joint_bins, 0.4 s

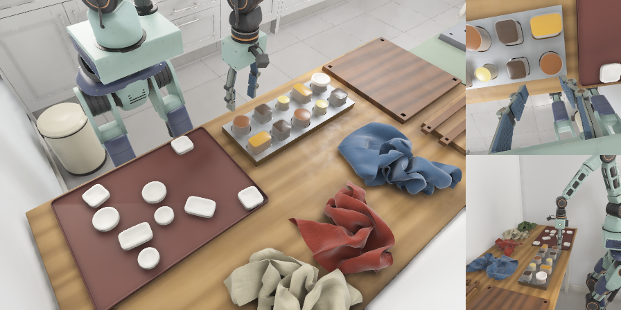R joints -41 21 -16 124 10 36 12, 379 173 107, 0 0 -100, 9 -100 0, 68. Torso joints 400. Base. Camera 868 -256 669, -48 40 -78, 62 79 2

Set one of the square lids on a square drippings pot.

157 112 111 157 131 116 89 125 127 128 128 128
